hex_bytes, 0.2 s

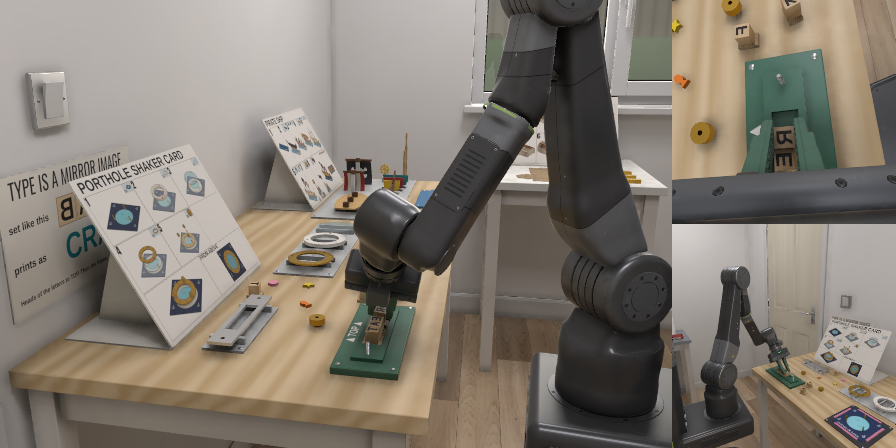R 70 406 966, 1 81 59, 97 15 -21, 19. Base. Camera 452, 0 26 97, 100 1 0

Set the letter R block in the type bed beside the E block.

7F08278077EB80B7EFE6A800800800
